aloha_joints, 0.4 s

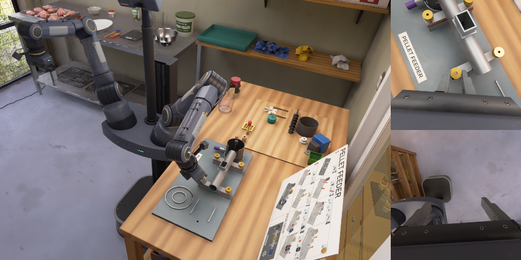R joints -34 -13 -26 89 -26 105 3, 298 -341 249, 0 0 -100, 0 -100 0, 110. L joints 51 22 40 90 -51 96 149, 342 470 63, -42 25 -87, 51 86 0, 22. Torso joints 586. Base. Camera 1055 741 910, -72 -31 -62, -44 90 5
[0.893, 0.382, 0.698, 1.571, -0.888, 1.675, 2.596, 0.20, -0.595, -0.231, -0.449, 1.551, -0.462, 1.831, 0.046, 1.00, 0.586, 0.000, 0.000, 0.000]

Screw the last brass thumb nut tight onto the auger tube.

[0.893, 0.383, 0.697, 1.571, -0.889, 1.674, 2.596, 0.31, -0.595, -0.231, -0.449, 1.550, -0.462, 1.832, 0.046, 1.00, 0.586, 0.000, 0.000, 0.000]
